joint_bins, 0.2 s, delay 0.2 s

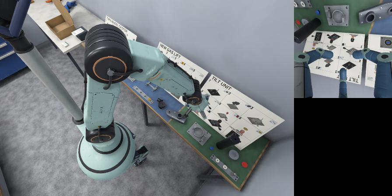R joints 30 10 123 17 14 -104, 425 -241 258, 40 -21 -89, 50 87 2, 51, tips 0 -34 134, 29 17 134, -29 17 134. Torso joints 284. Base. Camera 19 -291 936, 31 39 -87, 73 -68 -4

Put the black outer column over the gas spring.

142 148 91 116 163 127 92 128 128 128 128 128 128 128 128 128 128 128 128 128
